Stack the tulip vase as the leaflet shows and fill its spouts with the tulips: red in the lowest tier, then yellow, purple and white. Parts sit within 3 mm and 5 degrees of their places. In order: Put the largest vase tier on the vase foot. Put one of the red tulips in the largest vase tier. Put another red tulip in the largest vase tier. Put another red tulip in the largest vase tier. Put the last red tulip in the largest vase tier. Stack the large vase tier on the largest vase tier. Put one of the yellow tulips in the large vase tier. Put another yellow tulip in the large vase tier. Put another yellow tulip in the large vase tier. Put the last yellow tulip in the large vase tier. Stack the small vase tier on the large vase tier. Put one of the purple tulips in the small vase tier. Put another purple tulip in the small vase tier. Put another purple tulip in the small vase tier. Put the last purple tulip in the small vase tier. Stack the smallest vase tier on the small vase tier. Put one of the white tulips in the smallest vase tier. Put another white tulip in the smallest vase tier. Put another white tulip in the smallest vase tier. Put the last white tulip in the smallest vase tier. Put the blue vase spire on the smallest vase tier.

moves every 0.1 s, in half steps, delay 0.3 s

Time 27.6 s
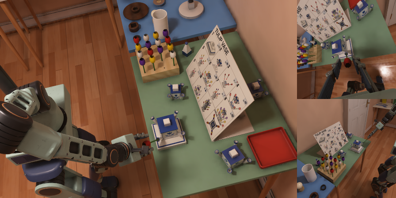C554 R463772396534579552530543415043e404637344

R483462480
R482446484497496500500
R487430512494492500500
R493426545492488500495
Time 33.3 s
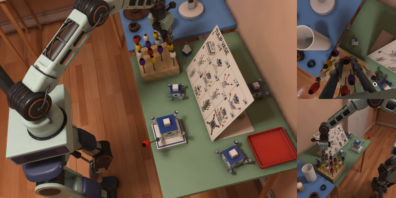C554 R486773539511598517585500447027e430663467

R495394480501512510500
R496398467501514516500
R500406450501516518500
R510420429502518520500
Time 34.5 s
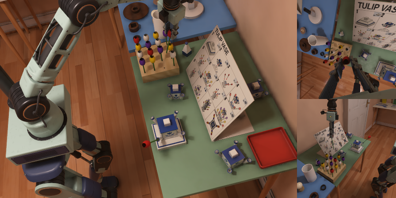C554 R496736497490597522562523425027e434638438

R542514396501514513500
R544510396501514513500
R543508398501514513500
R542510399501514513500
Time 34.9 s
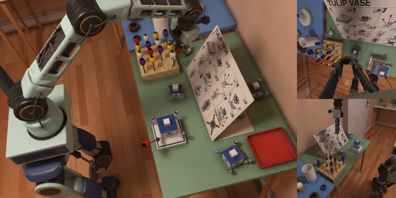C554 R505739475483595524552530420027e440639428

R542510399501516516500
R539512396501516516500
R535516395503516514500
R527520396501516513500
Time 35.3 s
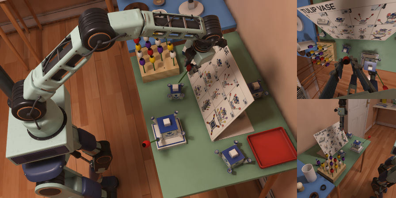C554 R514741453475593528539536415027e448646418

R520526394501516513500
R516536398501514513500
R512542397501512513500
R506548400503512511500
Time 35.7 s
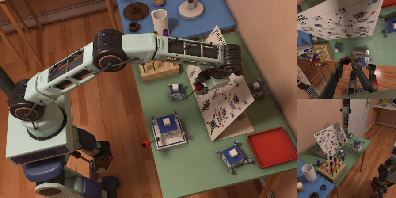C554 R519746430470590532525540412027e455656407

R502550404501512510500
R496548424500510508500
R493542446500506506500
R493526473
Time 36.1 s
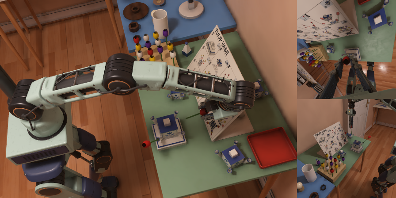C554 R520756409465586537513543411027e460668395

R497512491
hold
hold
hold
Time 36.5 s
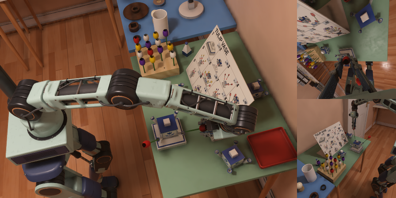C554 R519761403464586537511544411027e461673391

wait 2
R492508500501502499500
R483518500
R479526504
R480530511
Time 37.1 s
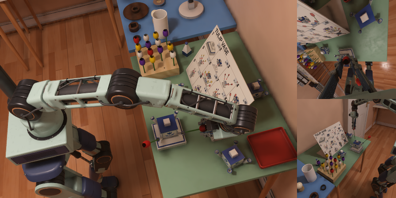C554 R519761404465586537511544411027e461672391

R478532515500500500500
R480530514
R486520508
R493510504
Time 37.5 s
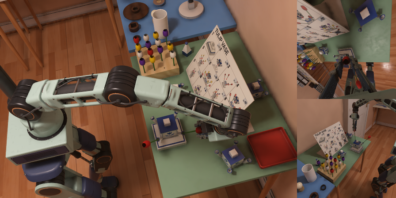C554 R514767405465586538511544411027e460669391

hold
hold
hold
R500500500500500500516
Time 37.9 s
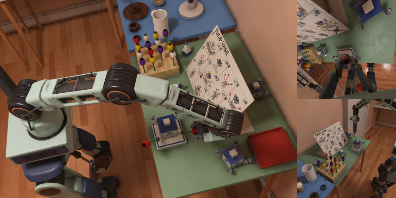C554 R512771407465586538510544411027e460668391

hold
hold
hold
hold
hold
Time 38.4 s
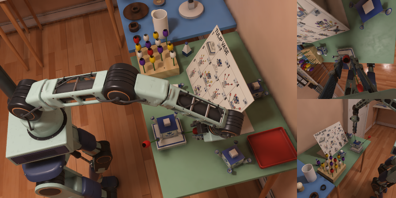C554 R512771407465586538511544411043e460668391

R503494497
R507482490
R514464486
R517446486500498500500
R513432504499494496500
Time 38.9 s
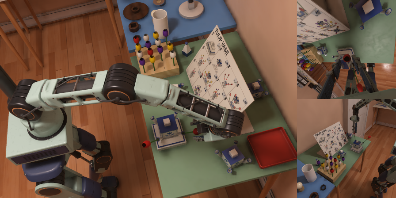C554 R512769406465586538511544411043e460668391

R501424535497488491500
R486428566495482489495
R473446584495480489500
R467468593495480489500
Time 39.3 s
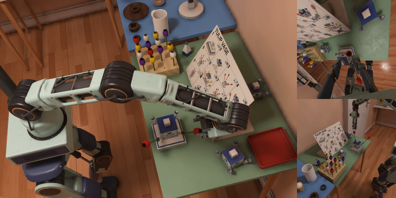C554 R515755407467587536516543411043e457661393

R461482598495480489500
R456494601495482489500e461448563
R456504598496482487500
R456508598495482489500
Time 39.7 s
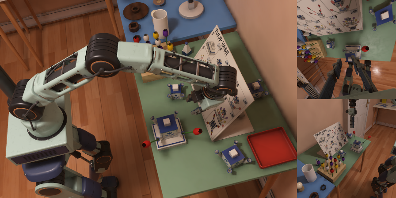C554 R508747427470591527533537413038e449646405

R456510595495484489500
R454512600496484490500
R453512598496482490500
R454512597495482489500
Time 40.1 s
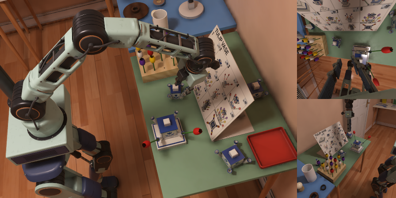C554 R497749451476595519549529418038e441638417

R454510597496482487500
R454508597496482487500
R456508598496482487500
R456512598495480489500
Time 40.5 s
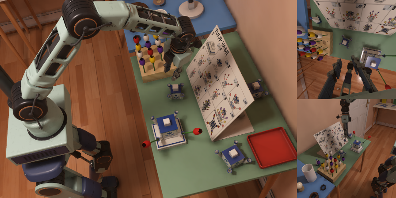C554 R488751470482597514560522423038e435635428

R456516595493480487500
R456520598495482486500
R456524598496482487500
R457530594496482487500
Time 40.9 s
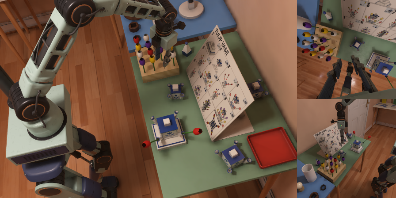C554 R478754494490599506574511434038e430635440

R459536593496482487500
R465536581496486490500
R472536566499488493500
R482528542
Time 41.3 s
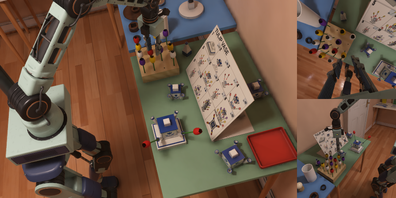C554 R469761514499600502583502444038e424641454

R493514518500498497500
R497504506
hold
hold
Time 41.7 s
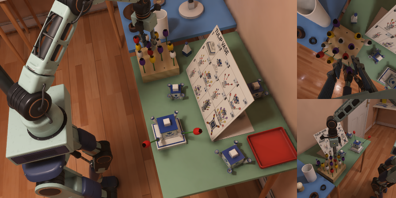C554 R465766522502600501585499447038e422646462

hold
hold
hold
R500516500501500501500
R500534500503502500500
